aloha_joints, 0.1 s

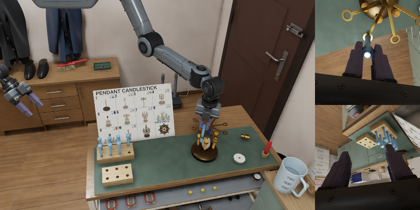R joints 12 55 -52 111 -37 -17 36, 349 -147 299, 21 57 -79, -94 34 0, 60. L joints 21 20 41 58 -13 -88 -53, 434 615 269, -1 -2 -100, 35 94 -2, 19. Torso joints 772. Base. Camera 1217 373 1016, -78 3 -63, 3 100 2
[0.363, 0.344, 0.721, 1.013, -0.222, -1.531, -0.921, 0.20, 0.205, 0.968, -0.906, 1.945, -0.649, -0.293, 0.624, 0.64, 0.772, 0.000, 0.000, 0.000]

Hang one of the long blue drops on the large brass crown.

[0.374, 0.366, 0.693, 0.892, -0.209, -1.426, -0.920, 0.10, 0.206, 0.967, -0.906, 1.944, -0.649, -0.293, 0.624, 0.64, 0.772, 0.000, 0.000, 0.000]
